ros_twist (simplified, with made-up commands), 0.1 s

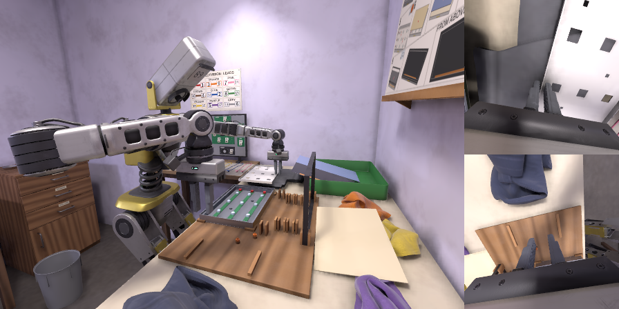R 324 -321 163, 0 0 -100, -99 11 0, 25. L 441 428 45, 0 1 -100, -100 9 0, 10. Base. Camera 550 -805 401, -28 94 -20, 96 28 -4

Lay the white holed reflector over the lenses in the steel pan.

right_twist: {linear: {x: 0.000, y: 0.000, z: 0.000}, angular: {x: 0.00, y: 0.00, z: 0.00}}
right_gripper: {position: 0.025}
left_twist: {linear: {x: 0.000, y: 0.000, z: 0.000}, angular: {x: 0.00, y: 0.00, z: 0.00}}
left_gripper: {position: 0.001}
cmd_vel: {linear: {x: 0.000, y: 0.000}, angular: {z: 0.00}}
